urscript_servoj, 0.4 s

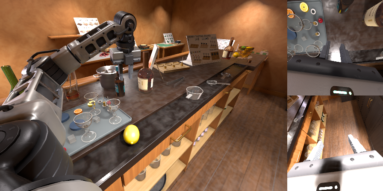R joints 112 64 -89 119 63 -65 -125, 530 -232 247, 84 12 -53, 14 -99 0, 76. L joints 96 78 -70 91 -100 115 82, 394 508 171, 5 17 -98, 96 -28 0, 30. Torso joints 479. Base. Head 48 30. Camera 101 67 378, 58 64 -50, 74 -67 0
servoj([1.9478, 1.1167, -1.5572, 2.0778, 1.1031, -1.1357, -2.1872]) # right
rq_move(78) # right
servoj([1.6753, 1.3692, -1.2140, 1.5831, -1.7438, 2.0077, 1.4237]) # left
rq_move(186) # left
set_torso([0.479])
set_base([0.000, 0.000, 0.0000])
set_head([0.8366, 0.5226])

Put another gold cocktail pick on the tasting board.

servoj([1.9446, 1.1168, -1.5593, 2.0777, 1.0994, -1.1336, -2.1855]) # right
servoj([1.7080, 1.6637, -1.3244, 1.8113, -1.6727, 1.9388, 1.4928]) # left
set_torso([0.480])
set_base([0.000, 0.000, 0.0001])
set_head([0.8335, 0.5231])
